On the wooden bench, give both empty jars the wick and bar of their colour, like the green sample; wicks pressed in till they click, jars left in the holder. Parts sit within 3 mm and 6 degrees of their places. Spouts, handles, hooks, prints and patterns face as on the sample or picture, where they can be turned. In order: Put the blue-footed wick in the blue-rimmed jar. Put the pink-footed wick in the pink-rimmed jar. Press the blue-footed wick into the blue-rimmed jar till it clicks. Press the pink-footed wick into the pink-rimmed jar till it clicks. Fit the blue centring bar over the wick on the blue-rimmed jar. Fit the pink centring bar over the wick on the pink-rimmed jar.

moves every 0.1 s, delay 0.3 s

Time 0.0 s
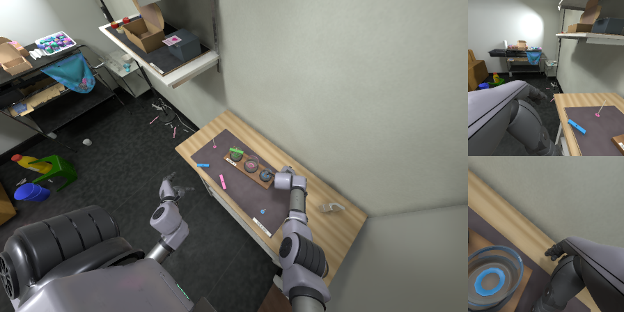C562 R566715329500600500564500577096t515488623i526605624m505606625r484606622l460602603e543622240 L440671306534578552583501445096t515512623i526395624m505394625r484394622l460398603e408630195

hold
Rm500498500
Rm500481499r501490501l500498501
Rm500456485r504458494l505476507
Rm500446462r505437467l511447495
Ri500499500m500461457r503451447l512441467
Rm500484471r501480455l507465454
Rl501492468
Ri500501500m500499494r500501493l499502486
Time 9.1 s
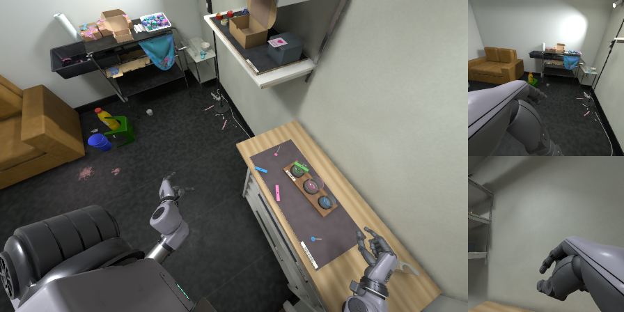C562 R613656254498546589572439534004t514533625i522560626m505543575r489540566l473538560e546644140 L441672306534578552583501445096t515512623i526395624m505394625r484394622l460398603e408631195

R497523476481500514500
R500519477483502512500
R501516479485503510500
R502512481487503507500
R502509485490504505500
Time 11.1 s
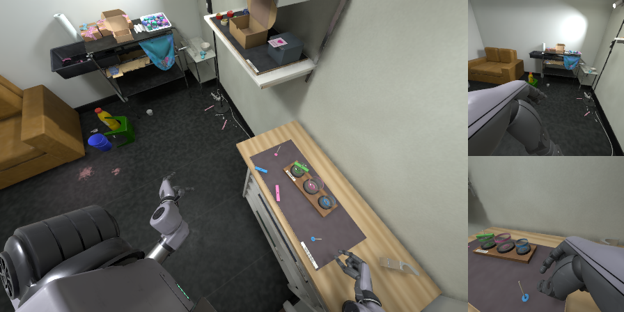C562 R608693235469579553586500551004t514533625i522560626m505543575r489540566l473538560e547642136 L440672306534578552583501445096t515512623i526395624m505394625r484394622l460398603e409631194

hold
hold
hold
hold
hold
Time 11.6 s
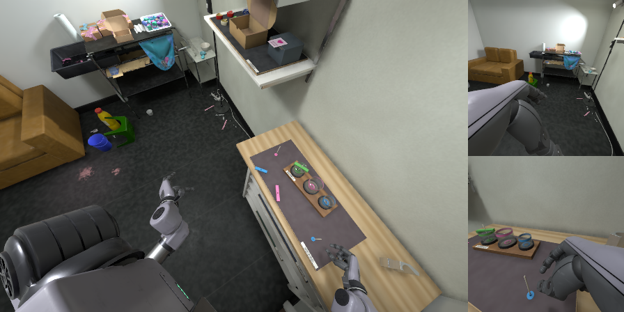C562 R606699239469579553586500551004t514533625i522560626m505543575r489540566l473538560e542647145 L441672306534578552583501445096t515512623i526395624m505394625r484394622l460398603e408631195

hold
R501500499
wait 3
R495505507
R490510515
R488512518
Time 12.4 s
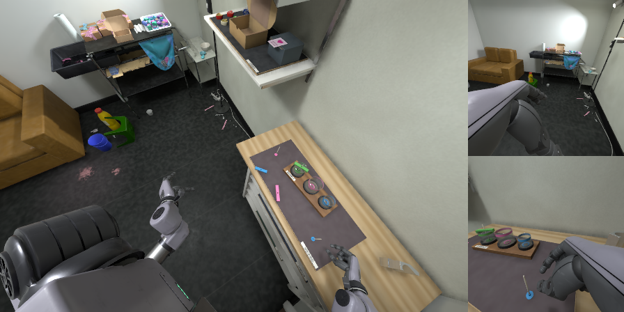C562 R606699239469579553586500551004t514533625i522560626m505543575r489540566l473538560e542647145 L440672306534578552583501445096t515512623i526395624m505394625r484394622l460398603e408631195

R490510516
R493509512
R494507510
R497504506
hold
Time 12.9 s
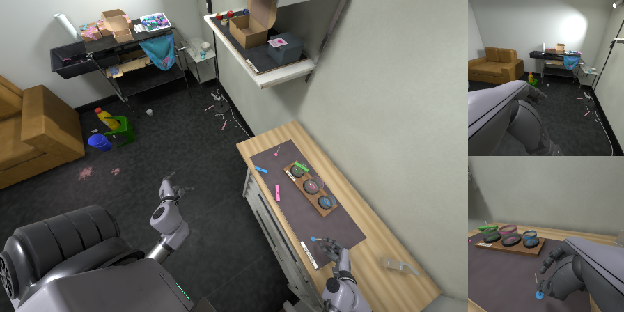C562 R601704246469579553586500551004t514533625i522560626m505543575r489540566l473538560e537651153 L441672306534578552583501445096t515512623i526395624m505394625r484394622l460398603e408631195

hold
hold
Rt504503500i500498500
hold
Rt504503500i500498500
Rt503504499i500497499
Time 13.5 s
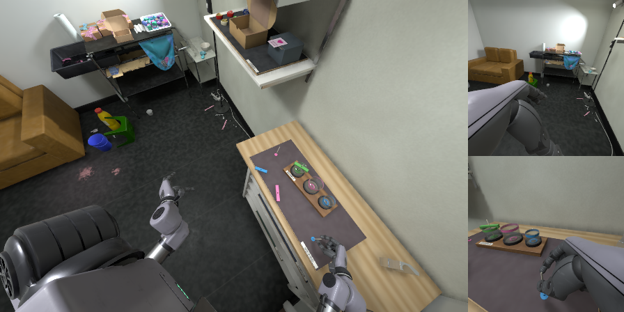C562 R600706248469579553586500551004t515533625i522560626m505543575r489540566l473538560e535652156 L441672306534578552583501445096t515512623i526395624m505394625r484394622l460398603e408631195

Rt503504499i500497499
Ri500497499
hold
Rt500502500i500498500
hold
Rt499502500
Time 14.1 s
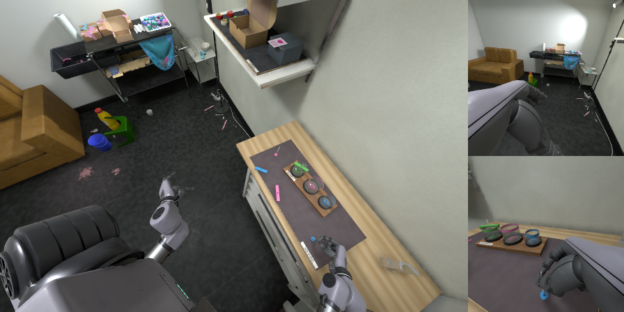C562 R600706248469579553586500551000t521539624i521556625m505543575r489540566l473538560e535652156 L441672306534578552583501445096t515512623i526395624m505394625r484394622l460398603e408631195

Rt499503500i500496499
hold
R500499500t500501500i500498500
R500494501i500499500
R502486503t501501499
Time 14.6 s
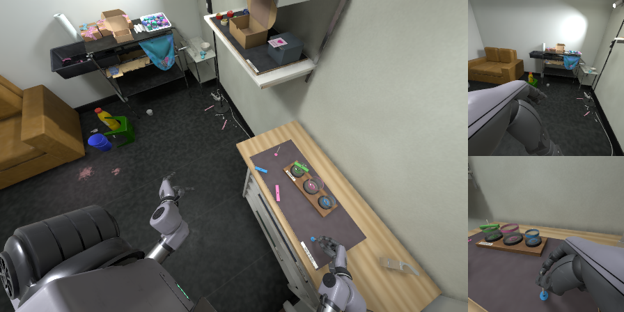C562 R600706248469579553586500551000t520540625i521555625m505543575r489540566l473538560e535652156 L441672306534578552583501445096t515512623i526395624m505394625r484394622l460398603e408631195

R506477509
R510470517i500499499
R515468527
R519469535500500501500
R521473539
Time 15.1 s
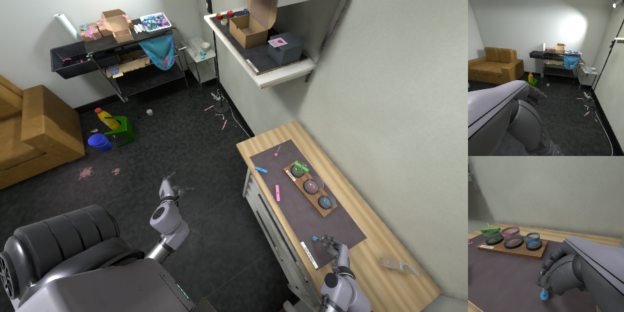C562 R601700250469579553586500551000t521539625i521555626m505543575r489540566l473538560e536652156 L440672306534578552583501445096t515512623i526395624m505394625r484394622l460398603e408631195

R522477540
R523481542
R524484543
R524489544
R523495540
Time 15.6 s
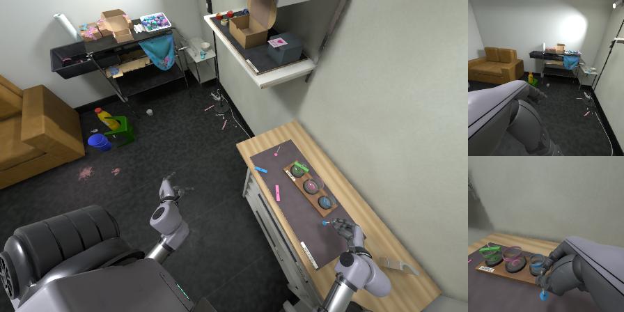C562 R611685267468578553586501551000t521539624i521555625m505543575r489540566l473538560e544652174 L441672306534578552583501445096t515512623i526395624m505394625r484394622l460398603e408631195

R518502533
R511507521
R505508510
hold
hold
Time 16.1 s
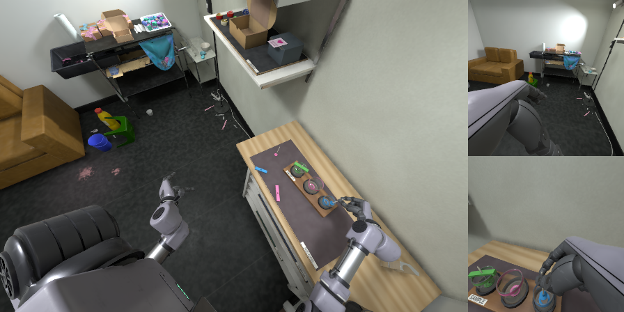C562 R622680287468578553586501551000t521539624i521555625m505543575r489540566l473538560e555646198 L441672306534578552583501445096t515512623i526395624m505394625r484394622l460398603e408631194

hold
R500510500
R500520501
R500527501500500499500
R500528501
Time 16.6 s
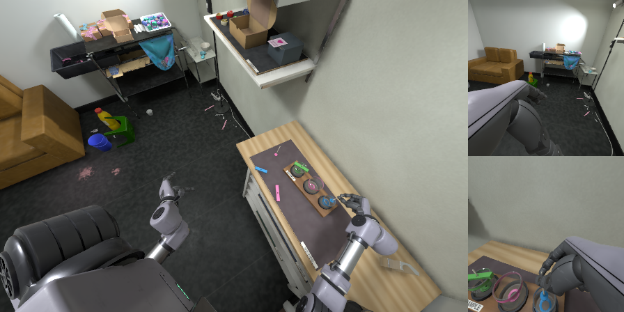C562 R624683291468579553586500551000t521539624i521555625m505543575r489540566l473538560e555645201 L440672306534578552583501445096t515512623i526395624m505394625r484394622l460398603e408631195

R500522500
R500516500
R500511500
R500509500
R500505500
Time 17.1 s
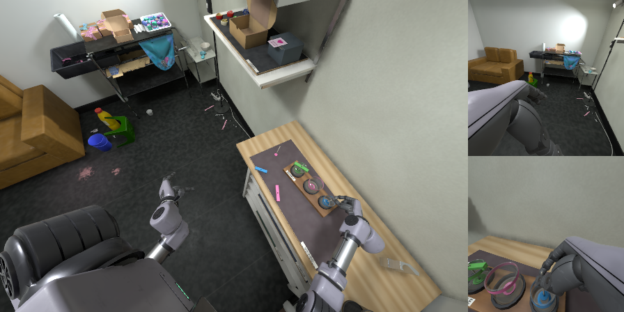C562 R624695292469579553586500551000t521539624i521555625m505543575r489540566l473538560e556644203 L440672306534578552583501445096t515512623i526395624m505394625r484394622l460398603e408631195

hold
hold
hold
Rt500501500i500499500
Rt500499500i500501500
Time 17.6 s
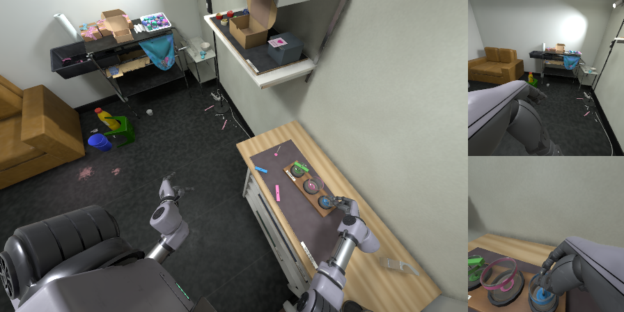C562 R624699292469579553586500551000t521539624i521555625m505543575r489540566l473538560e556644203 L441672306534578552583501445096t515512623i526395624m505394625r484394622l460398603e408631195

hold
R500495499t500499500i500501500
R501488498t500498500i500502500
R501478497t498495500i500504500
R501471496501499500500t496495500
R497466492501495500500t496497500
R494466488501491501500t497499500
R490476485501491501500t498499500
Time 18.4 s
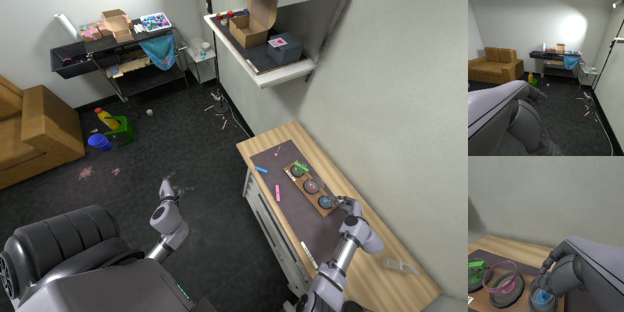C562 R624694291469579553586500551000t520536624i521558625m505543575r489540566l473538560e556645202 L441672306534578552583501445096t515512623i526395624m505394625r484394622l460398603e408631195

R488487486501492501500
R491496492
hold
R500500500
hold
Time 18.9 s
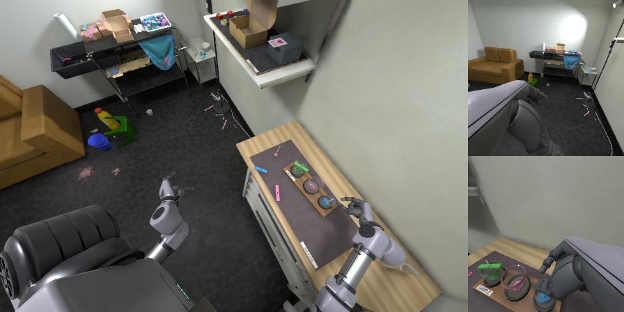C562 R620680285462578550579499561004t516533624i522560625m505543575r489540566l473538560e557647193 L440672306534578552583501445096t515512623i526395624m505394625r484394622l460398603e408631195

hold
B504504500
B509512500
B516522500
B522531500
B528539500
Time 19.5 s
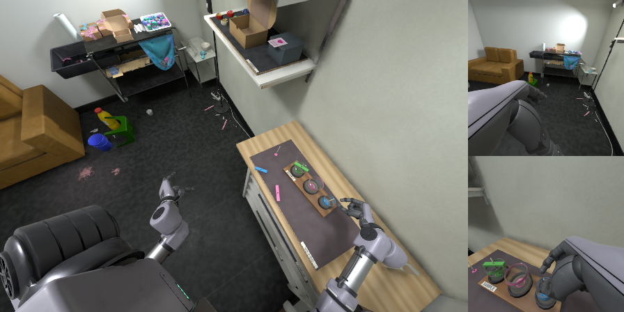C562 R619679284461578550579499562004t516533624i522560625m505543575r489540566l473538560e557647193 L441672306534578552583501445096t515512623i526395624m505394625r484394622l460398603e408631195

B532545500
B536551500
B538553501
B540555501
B540556500
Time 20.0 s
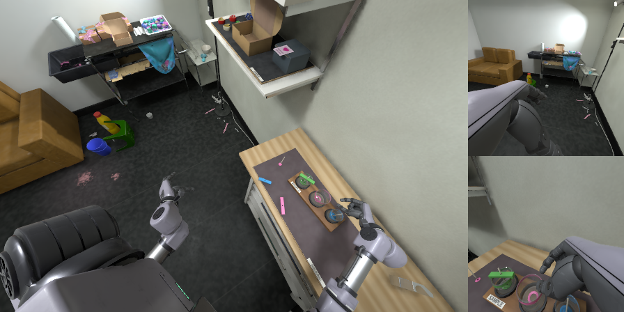C563 R625682286462578550579499561004t516533624i522560625m505543575r489540566l473538560e562649194 L446675308534578552583501444096t515512623i526395624m505394625r484394622l460398603e413633198

B539554500
B537551500
B533545501
B529541501
B523533500
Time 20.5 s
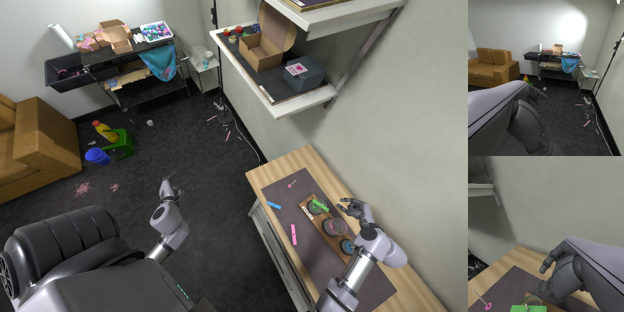C562 R618675287462578550579499561004t516533624i522560625m505543575r489540566l473538560e555642195 L439668309534578552583501444096t515512623i526395624m505394625r484394622l460398603e407627198

B518525500
B512516500
B505507500
hold
hold
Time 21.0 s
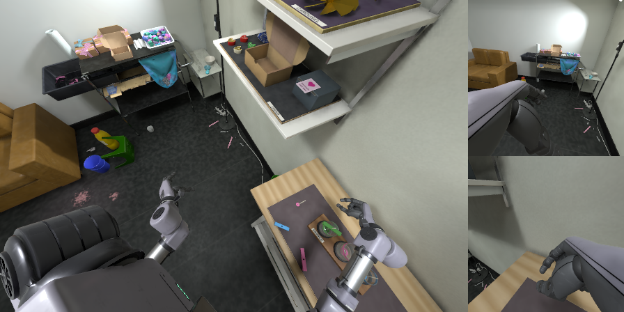C563 R620681283462578550579499561004t516533624i522560625m505543575r489540566l473538560e557648191 L441673305534578552583501444096t515512623i526395624m505394625r484394622l460398603e409632194

hold
hold
hold
R493504496
R484510492500499500500
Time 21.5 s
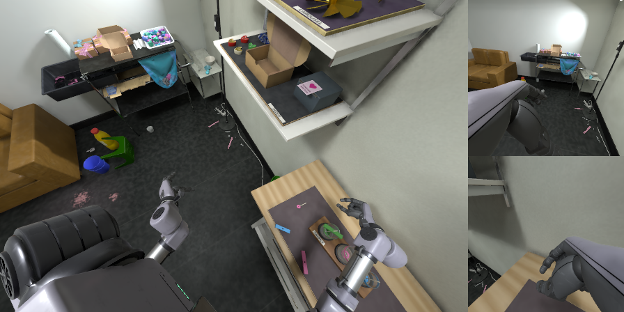C563 R619679282462578550579499561004t516533624i522560625m505543575r489540566l473538560e556646190 L440671304534578552583501444096t515512623i526395624m505394625r484394622l460398603e407630193

R474517488500496501500
R469521487501494501500
R466523490501493501500
R466523496500493501500
R473520503500495501500
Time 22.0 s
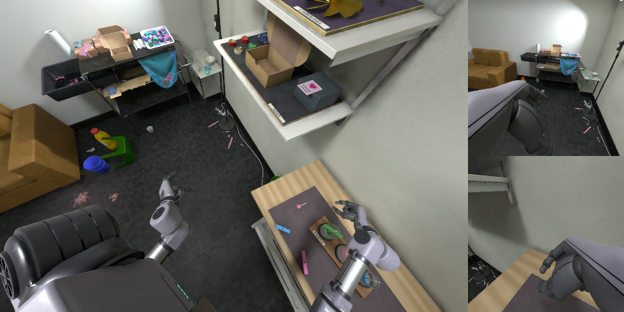C563 R613682279460577549578500563004t516533624i522560625m505543575r489540566l473538560e551648186 L440671304534578552583501444096t515512623i526395624m505394625r484394622l460398603e407630193

R480516506500497500500
R490508505500498500500
R497502502
hold
hold
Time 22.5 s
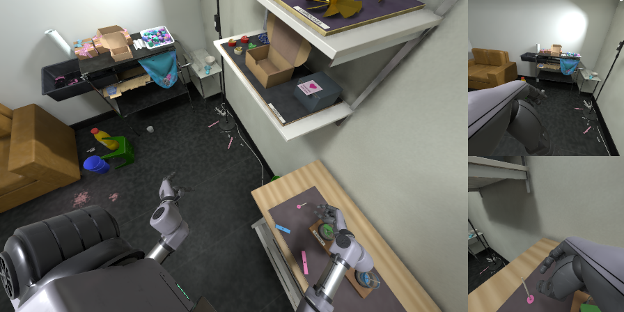C563 R598693277455577546571500570004t516533624i522560625m505543575r489540566l473538560e542651183 L440671304534578552583501444096t515512623i526395624m505394625r484394622l460398603e407630193

R494505506
R488510512501500500500
R485512514
R488510512
R491508510
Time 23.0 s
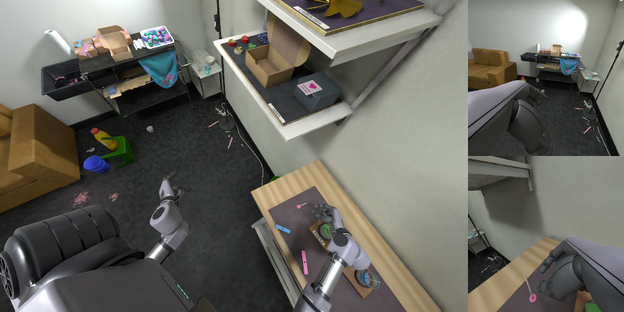C563 R596695278454577545571500571004t516533624i522560625m505543575r489540566l473538560e541651185 L440671304534578552583501444096t515512623i526395624m505394625r484394622l460398603e407630193

R492506508
R495504504
hold
hold
R501500499
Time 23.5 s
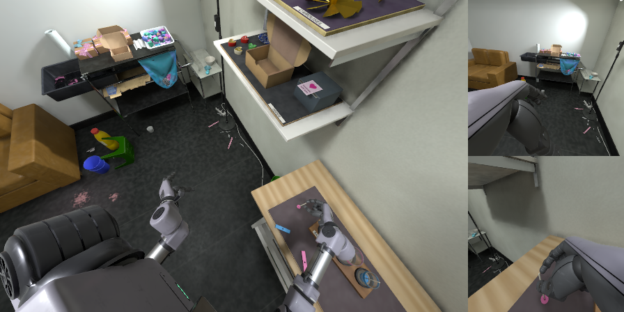C563 R590700285454576546570500571004t516533624i522560625m505543575r489540566l473538560e536652190 L440671304534578552583501444096t515512623i526395624m505394625r484394622l460398603e407630193

R501500499499501500500
R501500499
hold
hold
Rt504502501i500498500
